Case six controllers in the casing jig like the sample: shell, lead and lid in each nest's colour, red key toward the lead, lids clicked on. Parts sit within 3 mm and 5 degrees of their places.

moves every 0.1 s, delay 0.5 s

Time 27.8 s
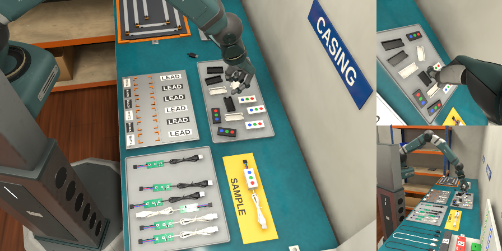C556 R532691412473592471582538543000t553560609i520542563m505546618e456576405

R503515504495458509500
R502514503497461508500
R501508502499475505500
hold
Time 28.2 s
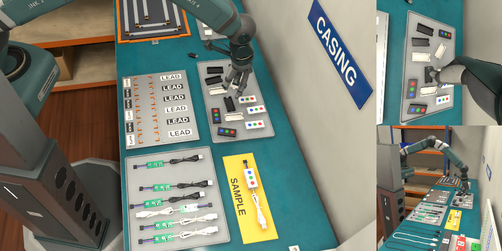C556 R535697412487583446537555575000t553560609i520542563m505546618e462587408

hold
hold
R500500500500500500500
hold
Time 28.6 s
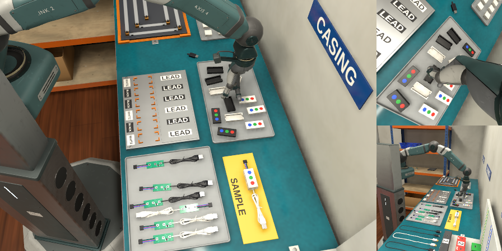C556 R537702414509580441489560579000t553560609i520542563m505546618e465596410

hold
R497506497t501497501
R495513495
R496515496
R498514499
R500511500
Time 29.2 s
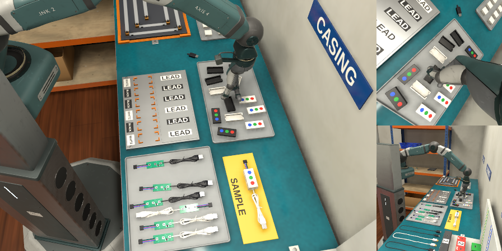C556 R537702414510580441488560579000t553560609i520542563m505546618e465596410

R500507500t500499500
R500506499m500502501
hold
hold
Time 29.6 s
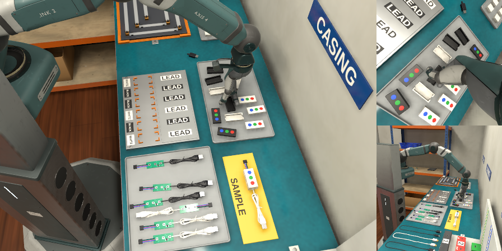C556 R535708412510580441488560579000t553557610i520542563m505546618e465598410

Rt500499500
Rt500498501
R501502498t501497501m500503502
R501500498t500499500
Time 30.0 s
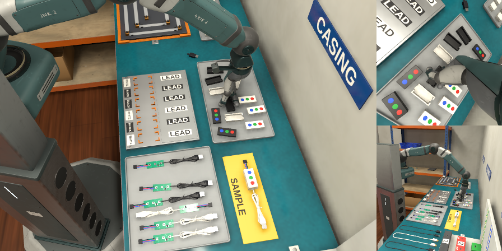C556 R535709413510580441488560579000t553556610i520542563m505541615e466599410

Rt500501500
Rt500502499
hold
R500501499m500502501
Rt494506500
hold
Rt494504500
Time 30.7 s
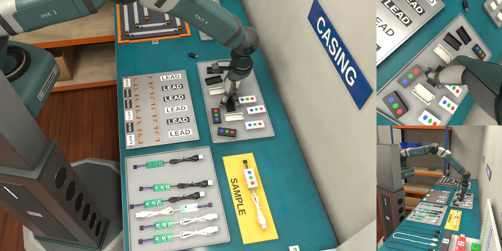C556 R535709413510580441488560579000t554556610i520542563m505542615e466599410

Rt495503500
Rt495502501m500501501
Rt495502500
Rt495502501
hold
Rt496502500
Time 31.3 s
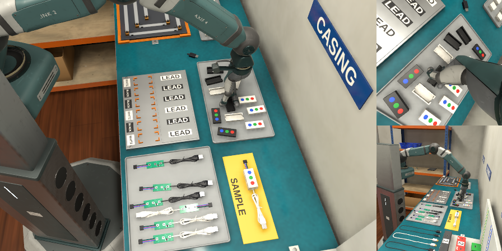C556 R535709412509580441487560579000t549559610i520542563m505543615e466599410

hold
hold
R501502500
R501501500
hold
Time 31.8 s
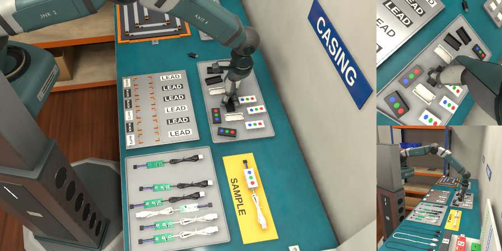C556 R535708412509580441487560579000t547560611i520542563m505543616e466599410

R501500500
R501499500
R501498500t497501500
R500496500t497501500
R500493500t497501500
R500490500t497501500
R500489500t497501500
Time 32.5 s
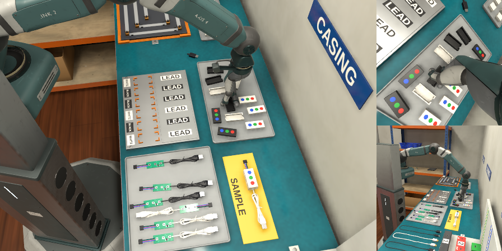C556 R535708412509580441487560579000t546560611i520542563m505544616e465599410

R499492500t497501500
Rt496501500
R500500500
hold
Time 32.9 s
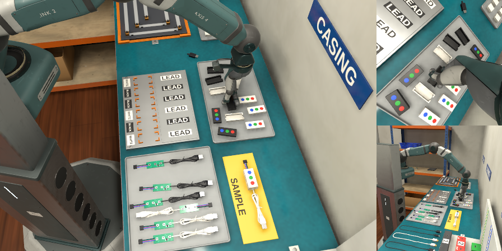C556 R535705412510580441488560579000t544561611i520542563m505544616e465597410

R498498499500501500500
R489489495500510500500t498501500
R476480491500520500500
R459476485500531500500
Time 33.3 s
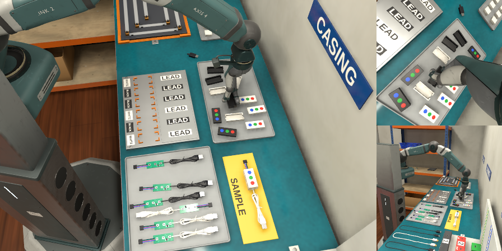C556 R535703412510580441488560579000t543560612i520542563m505544616e464595410

R445478480500539500500
R438486478500542501500
R434495478500542501500
R433500479500543501500
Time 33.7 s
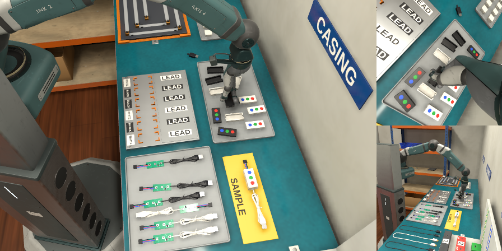C556 R530699410501580440500560580000t543560612i520542563m505544617e462588408

R432502479500543501500
R435510480500542501500
R441519483500539501500
R454523487500533501500
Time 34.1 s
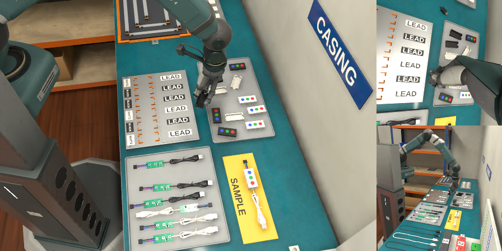C556 R503693401467580450545560566000t543560612i520542563m505544617e451568402

R468521491500524500500
R484513496500513500500
R495505499
hold
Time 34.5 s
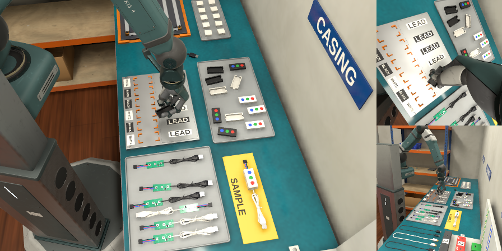C556 R474697394444580480575560527000t543560612i520542563m505544617e443559395

hold
hold
hold
hold
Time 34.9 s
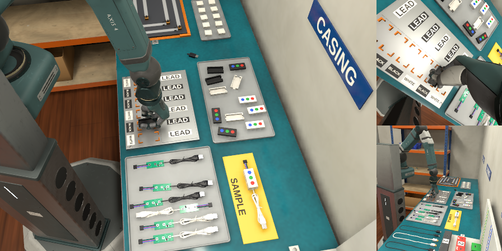C556 R465703392441580493580560509000t543560612i520542563m505544617e444561392

R499505501500501500500
R499510501500502500500
R500509500
R500505500
hold
R500502500
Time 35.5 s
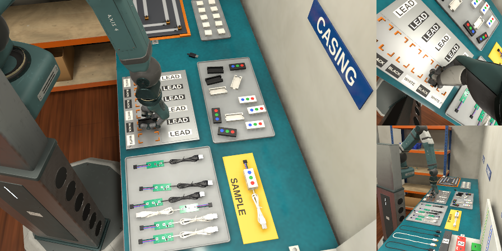C556 R465704392440580493580560509000t543560612i520542563m505544617e445561392

hold
R500501499
hold
hold
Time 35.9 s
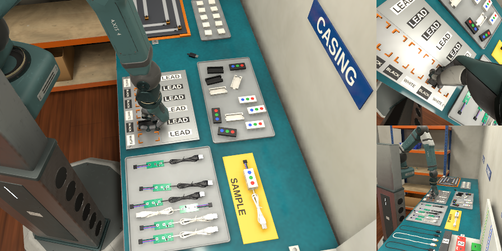C556 R465706392440580494580560508000t543560612i520542563m505543616e447563392

hold
Rt501502499
hold
Rt501502499
Rt501502499
Rt501501499
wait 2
Rt501502499
hold
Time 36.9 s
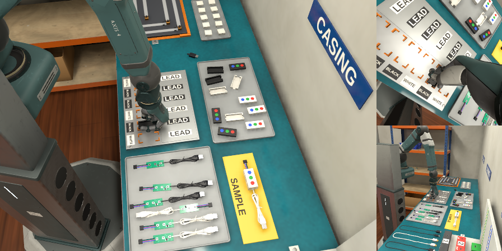C556 R465707392440580494580560508000t546560611i520542563m505544616e447563391

hold
R501500499t510502495
R502498499t511503494
R501494499
R500489499t499500500
R500485500t494499503
R503483502t494499503
R514481508t496500502
R528480516
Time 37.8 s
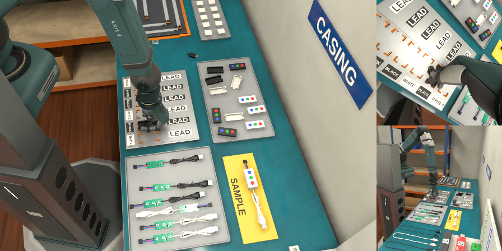C556 R465706391440580494580560508000t556562606i520542563m505544616e446563391

R541484524500499501500t499500500
R550488529500498500500
R553494531500498500500
R554498532
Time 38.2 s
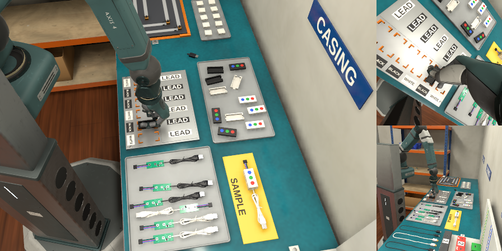C556 R468698393441580494580560508000t551562609i520542563m505544616e441558393

R554501532500499500500
R553503532500498499500
R550511530
R545518526500499499500
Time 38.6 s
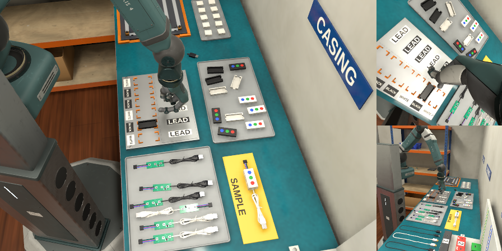C556 R485693403440580493579560509000t550562609i520542563m505544616e445562400

R535522520
R524521514500499499500
R512513507
hold
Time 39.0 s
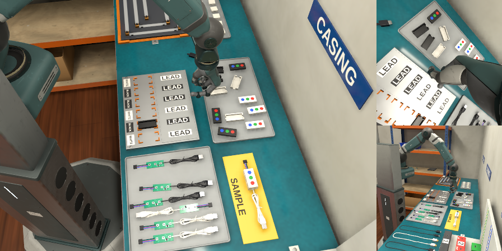C556 R508694417440580491579560511000t550562609i520542563m505544616e455575407

hold
hold
Rt499501500m500502502
Rt503498500
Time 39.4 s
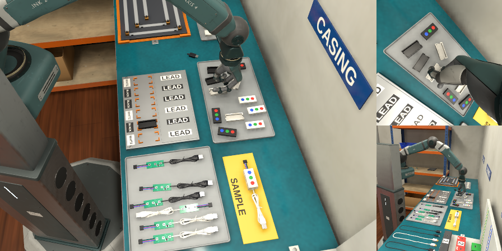C556 R522703425440580491579561512000t550562609i520542563m505544616e462589411

Rm500502501
Rt503498500
hold
hold
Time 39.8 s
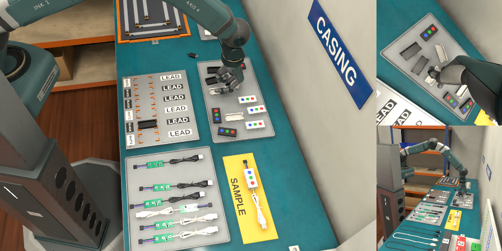C556 R522703425441580491579560512000t550562609i520542563m505544617e462589411

hold
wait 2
R498503501t501497501
R496507501
R496510501
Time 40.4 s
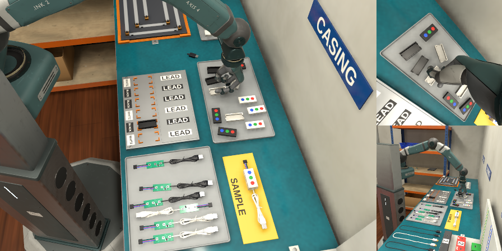C556 R522703425441580491579560512000t553560609i520542563m505546618e462589411

R498512500
R500511500
R501508500
R500504500
Rm500503502
Rm500504503
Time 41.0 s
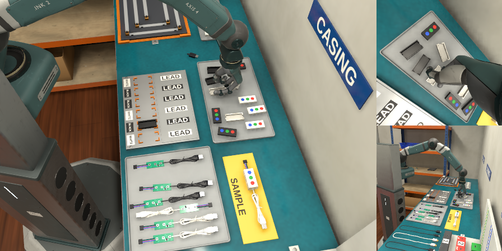C556 R521706426441580491579560512000t554558609i520542563m505546618e463591411

hold
Rt494504500
hold
Rt494504500
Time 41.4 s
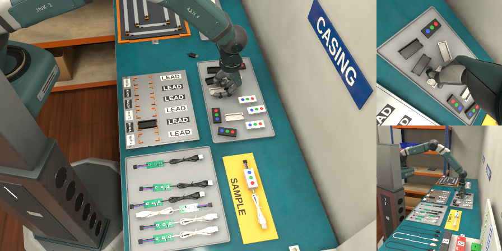C556 R521708426441580491579560512000t554557610i520542563m505544617e463592411

Rt495502501
Rt495501501
Rt495500501
Rt495499502
Rt495499502m500504502
hold
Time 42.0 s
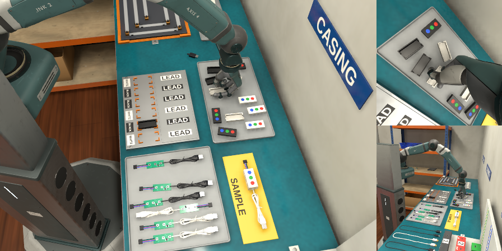C556 R521708426441580491579559512000t548561610i520542563m505544617e463592411

hold
R499502500t496499501
R499501500
hold
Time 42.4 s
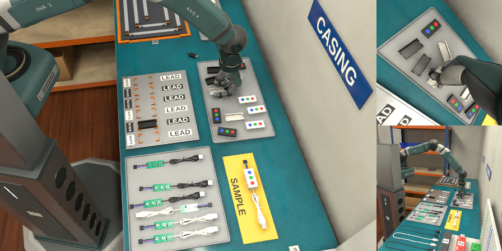C556 R521708426441580491579559512000t545560611i520542563m505544617e463592411

R499500500m500502501
R499499500t497500501
R500498500
R500496500t496500501
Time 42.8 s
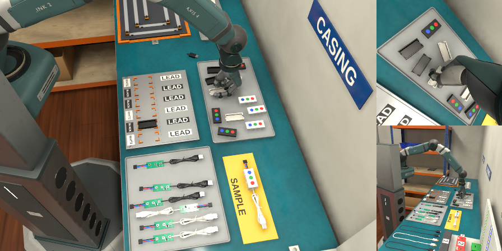C556 R521708426441580491579560512000t543560612i520542563m505545617e463592411

R500494500
R500491500m500499500
R500489500
R500492499
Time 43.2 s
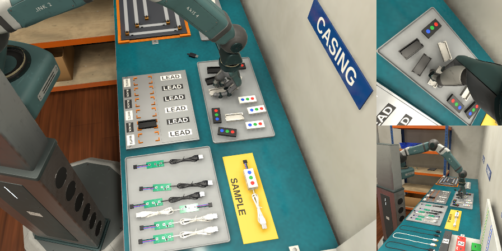C556 R521708426441580491579560512000t543559612i520542563m505546618e463591411

hold
R500499500
hold
hold
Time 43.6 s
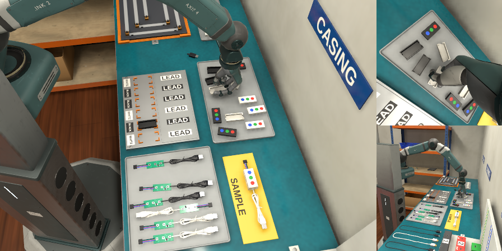C556 R521704426441580491579560512000t542560612i520542563m505546618e462589411

hold
R490491496t498500500
R478481492500501500500
R464476487500502500500
R453477482
R445485480500502501500
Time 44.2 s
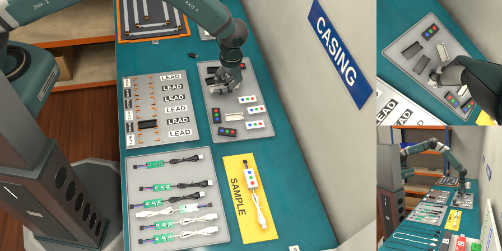C556 R521703425441580491579560512000t542559612i520542563m505546618e462588411

R441494479500502501500
R440500478500502501500
R442503478500502501500
R445511479500502501500
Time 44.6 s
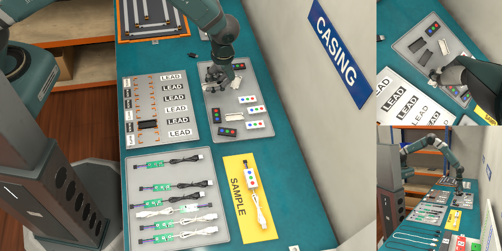C556 R509696421441580492580560511000t543559612i520542563m505546618e453572408

R451519482500502501500
R463522487500502501500
R475521491
R487513495
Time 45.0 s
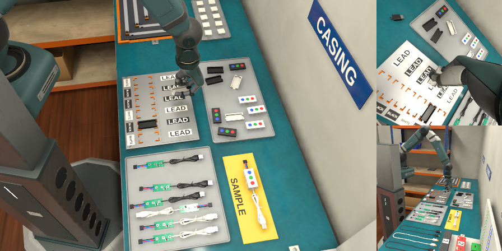C556 R484693412441580494580560509000t543559612i520542563m505546618e443559403

R496504498500500500500
R499500500
hold
hold
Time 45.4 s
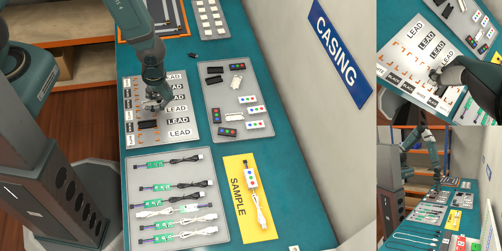C556 R465701405440580495580560506000t543559612i520542563m505546618e443560400

hold
hold
R500504500
R500508500
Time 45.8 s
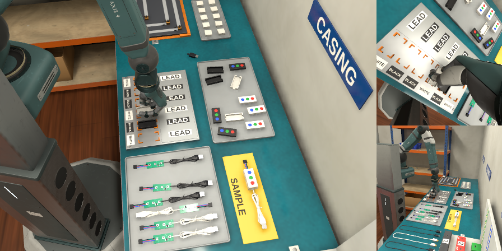C556 R463703404440580495580560506000t543559612i520542563m505546618e444560399

R500508500
R501504500
R500503500
R500503500
R500502500
hold
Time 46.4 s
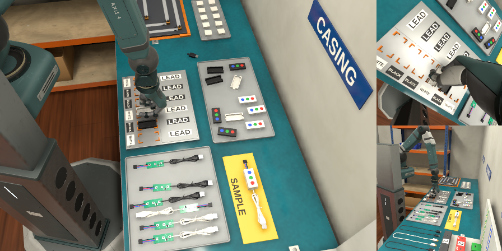C556 R463705404440580495579560506000t543559612i520542563m505546618e446562400

R499501499
hold
hold
hold
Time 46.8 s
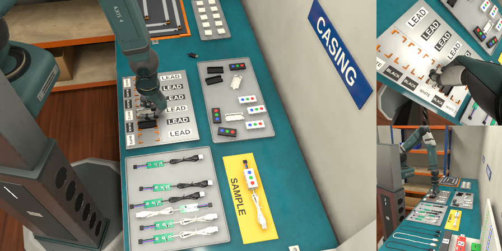C556 R463707404440580495580560506000t543559612i520542563m505545618e446563400

hold
Rt502500499
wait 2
Rt501500500
Rt501500500
Rt501500500
Rt502500499
hold
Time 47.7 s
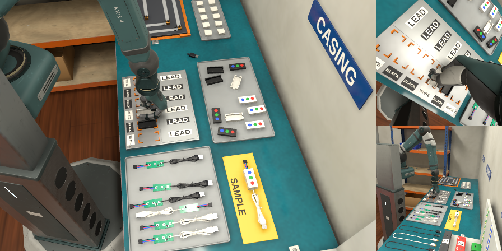C556 R463707403440580495580560506000t545559611i520542563m505544617e446563399

hold
R501500500t503501499
R501498499
R501494499
R500489500
R500485501
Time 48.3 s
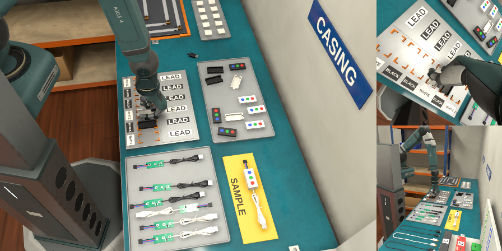C556 R463707403440580495580560506000t547559610i520542563m505544617e446563399

R503483502
R514481508500499500500
R527481516500497500500
R540484524500496500500
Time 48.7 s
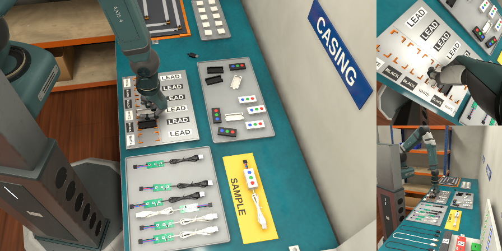C556 R463705403440580495580560506000t550560609i520542563m505545618e445561399

R548488529500495500500
R552494532500495500500
R553498532500495500500
R553501532500495500500
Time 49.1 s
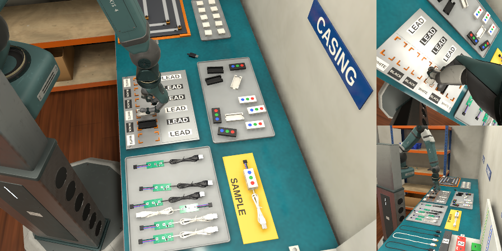C556 R468697406440580495580560507000t550560609i520542563m505545618e440557401

R552503532500495500500
R549511530500495499500
R544518526500496499500
R534521520500497499500
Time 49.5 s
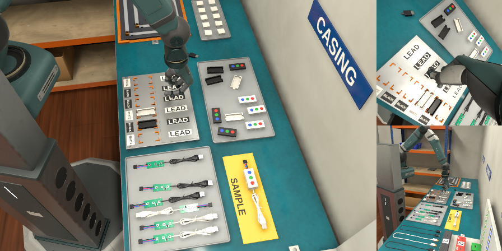C556 R491693420441580490579560514000t550560609i520542563m505545618e447564408

R523520514500497499500
R512513507
hold
hold
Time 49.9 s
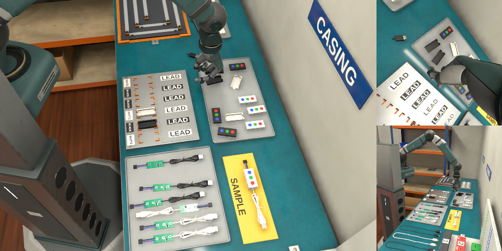C556 R510696432441579486577561519000t550560609i520542563m505545618e457580415

hold
Rt499501501m500501500
Rt503500500
hold
